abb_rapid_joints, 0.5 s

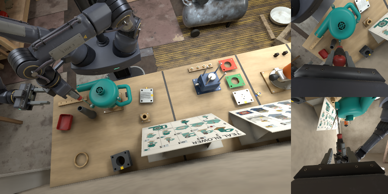R joints 52 22 27 106 54 83 -129, 405 -196 336, 18 98 -7, -98 18 -1, 45. L joints -28 45 32 63 -33 94 7, 424 -74 350, 1 0 -100, 77 64 1, 32. Torso joints 527. Base. Camera 714 242 888, -36 -3 -93, 19 98 -10
T_ROB_R: MoveAbsJ [52.4,22.3,27.2,105.7,53.9,83.3,-129.0], vmax, fine, tool0;
T_ROB_R: g_MoveTo 45.2;
T_ROB_L: MoveAbsJ [-27.9,45.2,31.7,63.3,-33.4,94.5,7.2], vmax, fine, tool0;
T_ROB_L: g_MoveTo 31.6;
Set_torso [526.5];
Set_base [0.0,0.0,0.0];

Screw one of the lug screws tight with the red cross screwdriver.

T_ROB_R: MoveAbsJ [52.4,22.2,27.3,105.7,54.0,83.4,-128.9], vmax, fine, tool0;
T_ROB_L: MoveAbsJ [-34.4,43.9,18.6,61.8,-25.6,92.7,69.1], vmax, fine, tool0;
T_ROB_L: g_MoveTo 27.3;
Set_torso [525.6];
Set_base [0.2,0.2,0.0];
